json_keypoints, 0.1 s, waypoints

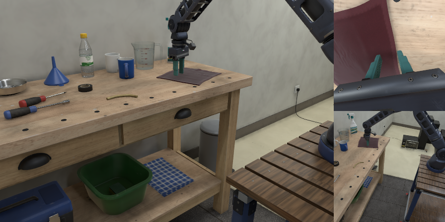R 941 -95 678, 0 0 -100, -31 95 0, 40. Camera -74 772 1021, 73 -57 -38, -62 -79 0
{"arm": {"points": [941.4, -94.8, 798.2, 950.5, -123.4, 678.3, 931.9, -66.4, 678.2]}}

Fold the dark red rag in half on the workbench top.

{"arm": {"points": [940.1, -90.9, 765.7, 947.7, -119.9, 645.7, 929.1, -62.9, 645.7]}}
